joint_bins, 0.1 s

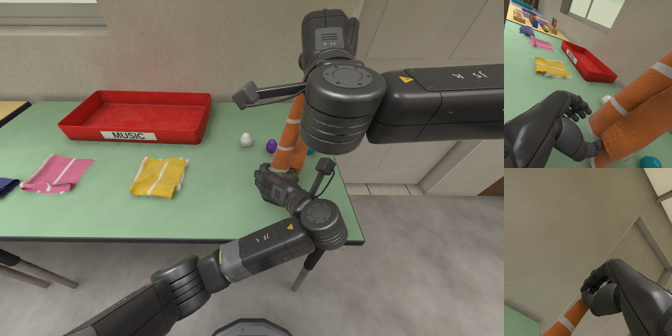R joints 119 34 -93 125 18 -99 86, 546 -108 371, 81 -18 -56, 57 0 82, 0, tips 15 45 121, 21 54 124, 4 55 124, -12 52 122, -28 54 109. L joints 44 -11 -65 93 -43 -111 141, 517 -75 93, 86 -22 -47, -25 -97 0, 51, tips 15 -14 124, 21 -80 126, 4 -80 125, -13 -80 121, -28 -82 109. Torso joints 206. Base. Head 0 40. Camera 141 -1 512, 68 0 -74, 0 -100 0

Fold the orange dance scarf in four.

128 128 128 128 128 128 128 0 128 128 128 128 128 128 128 128 128 128 128 128 128 128 128 131 129 127 126 132 128 131 134 128 128 128 128 128 128 128 128 128 128 128 128 128 128 128 128 128 128 128 128 128
